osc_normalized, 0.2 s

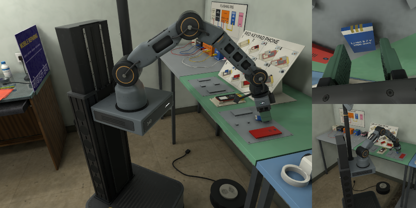R 613 216 31, 35 7 -94, -20 98 0, 45. Base. Camera 617 -696 540, -46 75 -48, 87 50 -6

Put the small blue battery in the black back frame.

[0.000, -0.002, -0.008, 0.000, 0.000, 0.000, 0.03, 0.000, 0.000, 0.000]
